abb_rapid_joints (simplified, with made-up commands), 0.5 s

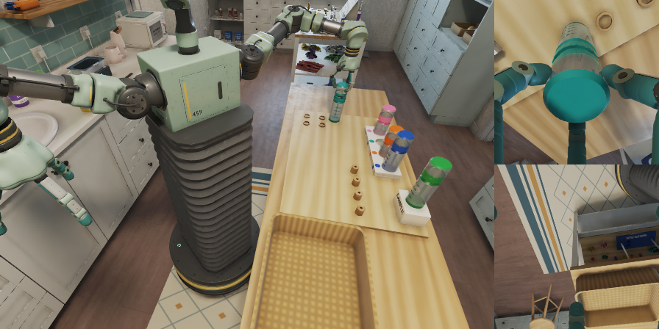R joints 5 117 11 107 -100 119 70, 321 -468 393, 0 0 -100, 0 100 0, 142, tips 0 -82 147, 71 41 147, -71 41 147. L joints 67 117 -78 88 -109 98 159, 140 715 202, 0 0 -100, -78 -62 0, 51, tips 0 33 146, 29 -16 146, -29 -16 146. Torso joints 432. Base. Camera 787 -364 780, -58 45 -68, 61 79 0
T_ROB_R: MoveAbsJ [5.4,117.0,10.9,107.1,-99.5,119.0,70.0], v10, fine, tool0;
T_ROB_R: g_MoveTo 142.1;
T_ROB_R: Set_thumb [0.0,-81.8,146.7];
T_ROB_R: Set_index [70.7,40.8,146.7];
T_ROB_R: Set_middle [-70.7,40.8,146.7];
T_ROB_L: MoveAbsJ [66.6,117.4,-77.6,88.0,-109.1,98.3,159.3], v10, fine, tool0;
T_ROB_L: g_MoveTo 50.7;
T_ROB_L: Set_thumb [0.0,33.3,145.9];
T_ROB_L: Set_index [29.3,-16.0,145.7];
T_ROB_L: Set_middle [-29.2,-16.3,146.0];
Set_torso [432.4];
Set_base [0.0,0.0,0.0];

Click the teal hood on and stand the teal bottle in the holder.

T_ROB_R: MoveAbsJ [5.2,117.1,11.1,107.2,-99.4,118.9,70.2], v10, fine, tool0;
T_ROB_L: MoveAbsJ [69.3,116.5,-82.8,87.9,-108.7,94.3,161.0], v50, fine, tool0;
T_ROB_L: g_MoveTo 35.9;
T_ROB_L: Set_thumb [0.0,17.7,140.9];
T_ROB_L: Set_index [10.6,-5.0,137.9];
T_ROB_L: Set_middle [-9.3,-5.0,138.0];
Set_base [-0.1,0.1,0.0];
